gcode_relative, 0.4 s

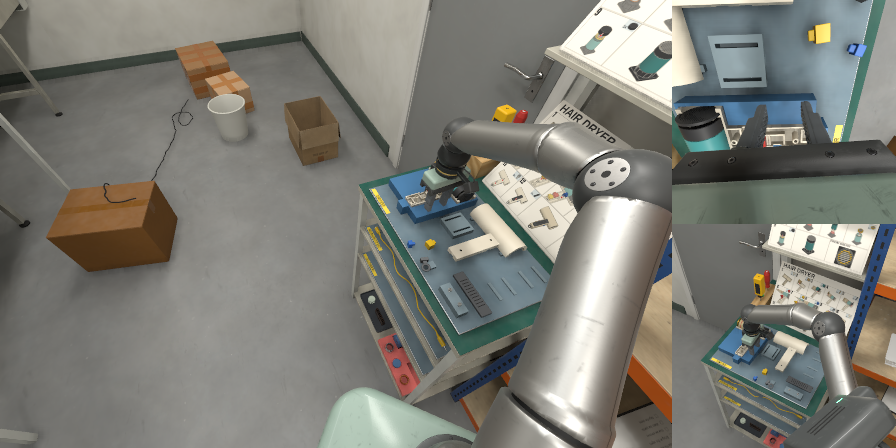R 643 145 907, 1 0 -100, -72 69 -1, 39. Camera 2 179 1546, 58 24 -78, 38 -93 0

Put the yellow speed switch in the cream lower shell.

G91 G1 X-70.1 Y-15.6 Z-5.9 A-0.3 B0.1 C2.5 S39.1
